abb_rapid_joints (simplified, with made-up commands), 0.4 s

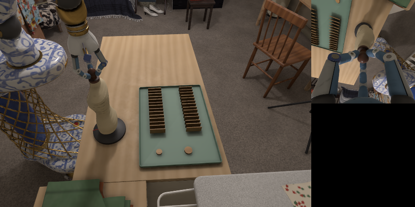R joints 18 28 -29 81 14 74 143, 457 -308 353, 1 0 -100, -98 19 -1, 21, tips 0 -19 145, 17 7 145, -16 10 145. Torso joints 591. Base. Camera 638 -859 803, 4 66 -75, 100 -7 0
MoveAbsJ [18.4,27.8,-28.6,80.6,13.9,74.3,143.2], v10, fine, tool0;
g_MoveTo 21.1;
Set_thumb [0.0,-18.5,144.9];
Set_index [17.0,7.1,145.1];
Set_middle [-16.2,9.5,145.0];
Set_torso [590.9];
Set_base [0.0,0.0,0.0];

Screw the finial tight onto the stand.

MoveAbsJ [18.0,28.0,-29.2,80.7,14.2,74.2,145.6], v10, fine, tool0;
g_MoveTo 8.6;
Set_thumb [0.0,-19.1,144.4];
Set_index [17.4,6.9,145.1];
Set_middle [-16.3,9.8,145.1];
Set_base [-0.2,0.0,0.0];
